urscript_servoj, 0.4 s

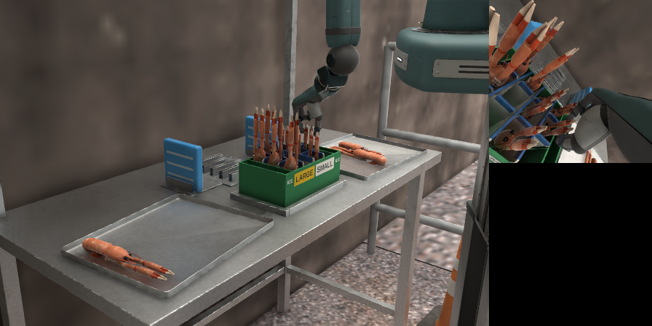R joints 51 55 130 -45 -22, 332 -329 154, -12 -21 -97, 84 -54 2, 17, tips 15 24 124, 15 69 125, 7 44 66. Torso joints 916. Base. Camera 242 1052 522, 18 -93 -32, -98 -19 0
servoj([0.8818, 0.9587, 2.2727, -0.7906, -0.3901])
rq_move(209)
set_thumb([0.015, 0.024, 0.124])
set_index([0.015, 0.069, 0.125])
set_middle([0.007, 0.044, 0.066])
set_torso([0.916])
set_base([0.000, 0.000, 0.0000])

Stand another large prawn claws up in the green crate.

servoj([0.8822, 0.9083, 2.2997, -0.7673, -0.3899])
rq_move(205)
set_thumb([0.015, 0.023, 0.124])
set_index([0.015, 0.070, 0.125])
set_middle([0.006, 0.044, 0.073])
set_base([0.000, 0.000, 0.0004])
